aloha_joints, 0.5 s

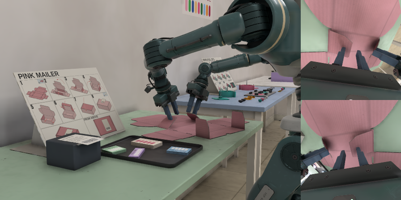R joints 72 27 -91 71 99 -58 38, 537 -67 55, 0 44 -90, 0 -90 -44, 34. L joints 72 25 -92 70 98 -58 38, 539 54 56, 0 -43 -90, -1 -90 43, 34. Torso joints 415. Base. Camera -505 1108 326, 74 -66 -14, -66 -75 -1
[1.263, 0.435, -1.606, 1.220, 1.717, -1.017, 0.667, 0.31, 1.254, 0.471, -1.594, 1.241, 1.720, -1.021, 0.658, 0.31, 0.415, 0.000, 0.000, 0.000]

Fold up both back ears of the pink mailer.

[1.209, 0.363, -1.612, 1.120, 1.712, -0.973, 0.626, 0.31, 1.197, 0.399, -1.596, 1.143, 1.712, -0.982, 0.619, 0.31, 0.415, 0.000, 0.000, 0.000]
